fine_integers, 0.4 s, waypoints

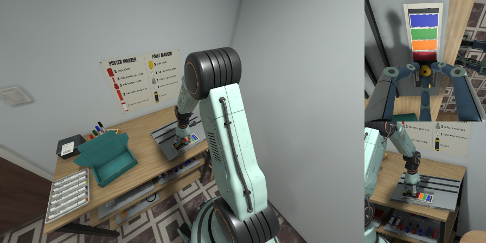R 402 -142 62, -1 0 -100, -82 57 1, 29, tips 0 -22 147, 20 11 147, -19 11 146. Base. Camera 36 159 713, 55 -45 -70, -63 -78 0
40221,-14176,6224,14461,-27810,-67,2886,0,-2228,14688,1952,1149,14688,-1928,1133,14639,0,0,0

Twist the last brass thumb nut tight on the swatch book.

40209,-14175,6225,14171,-27965,-68,1984,0,-1828,14639,1552,899,14588,-1578,933,14589,-2,1,0
